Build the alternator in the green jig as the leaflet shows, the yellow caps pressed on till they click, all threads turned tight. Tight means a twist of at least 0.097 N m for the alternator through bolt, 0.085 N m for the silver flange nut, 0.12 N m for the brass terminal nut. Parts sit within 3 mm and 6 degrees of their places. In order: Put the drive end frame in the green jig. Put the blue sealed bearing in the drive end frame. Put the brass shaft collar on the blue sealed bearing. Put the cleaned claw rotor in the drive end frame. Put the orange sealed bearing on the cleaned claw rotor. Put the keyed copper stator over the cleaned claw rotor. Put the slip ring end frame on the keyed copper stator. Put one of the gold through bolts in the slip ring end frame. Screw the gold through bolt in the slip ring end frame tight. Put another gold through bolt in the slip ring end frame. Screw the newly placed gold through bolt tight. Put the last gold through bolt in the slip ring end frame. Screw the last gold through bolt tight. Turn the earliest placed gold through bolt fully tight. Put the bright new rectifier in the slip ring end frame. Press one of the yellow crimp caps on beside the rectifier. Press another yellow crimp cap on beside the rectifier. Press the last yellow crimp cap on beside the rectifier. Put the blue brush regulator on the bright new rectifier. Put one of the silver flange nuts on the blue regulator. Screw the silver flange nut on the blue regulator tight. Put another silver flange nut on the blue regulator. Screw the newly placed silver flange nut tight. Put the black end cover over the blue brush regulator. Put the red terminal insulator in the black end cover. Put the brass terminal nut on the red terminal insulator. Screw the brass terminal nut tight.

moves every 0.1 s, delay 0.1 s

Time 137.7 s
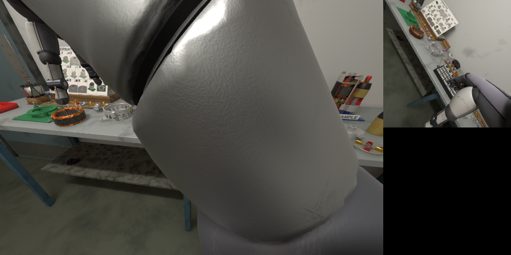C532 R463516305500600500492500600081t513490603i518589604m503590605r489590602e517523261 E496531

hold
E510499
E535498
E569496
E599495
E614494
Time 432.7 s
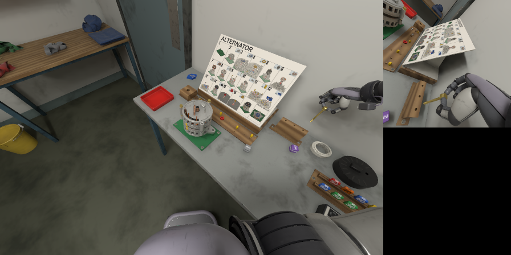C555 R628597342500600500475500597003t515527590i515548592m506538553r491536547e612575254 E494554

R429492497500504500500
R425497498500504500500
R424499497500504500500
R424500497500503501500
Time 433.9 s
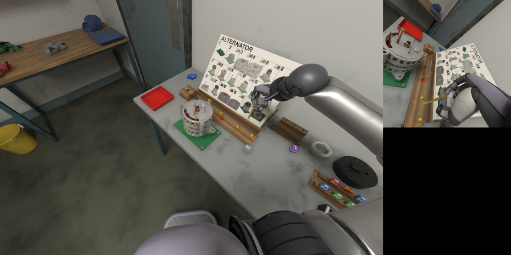C555 R558594339501600500487501599003t515527590i515548592m506538553r491536547e610565259 E494554

R424500498501503501500
R424500498501504501500
R425500497
R431502497500503501500
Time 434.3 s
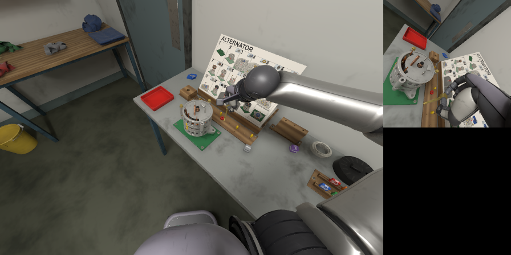C555 R534594339501600500491500600003t515527590i515548592m506538553r491536547e601549271 E494554

R442505497
R458507498500502501500
hold
R490502499
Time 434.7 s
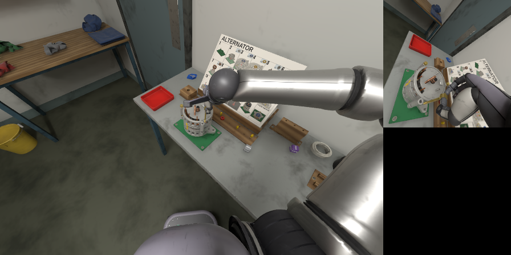C555 R517595338500600500493500600003t515527590i515548592m506538553r491536547e587538282 E494554

hold
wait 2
R499500500
R500502501
R500503501
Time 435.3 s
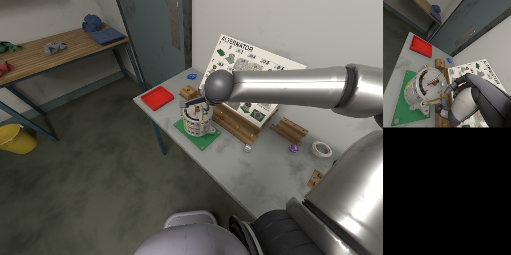C555 R515596338500600500494500600003t515527590i515548592m506538553r491536547e585537283 E494554

R500504501
R500505501
R500506500
R499507500
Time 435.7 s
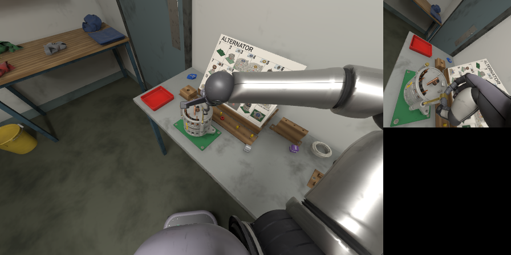C555 R516597338500600500494500600003t515527590i515548592m506538553r491536547e585537283 E494554

R499507499
R498507499
R499507499
R499507499
